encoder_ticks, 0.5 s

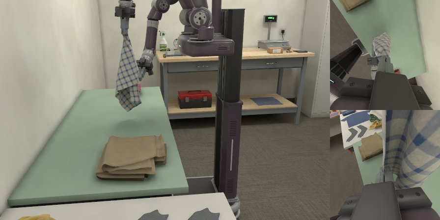R joints -21 19 88 63 126 53 -172, 382 87 411, 29 80 -52, 94 -34 1, 6. L joints -14 13 9 102 -1 50 70, 443 95 658, 10 -1 -100, 82 -57 9, 3. Torso joints 947. Base. Camera 330 1670 759, -5 -95 -32, -100 6 -2
1811,2262,3053,2765,3478,2645,94,6,1885,2198,2155,3210,2038,2614,2847,3,947,0,0,2048

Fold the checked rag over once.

1810,2239,3051,2789,3468,2623,100,5,1892,2188,2157,3221,2042,2613,2876,2,947,0,0,2048
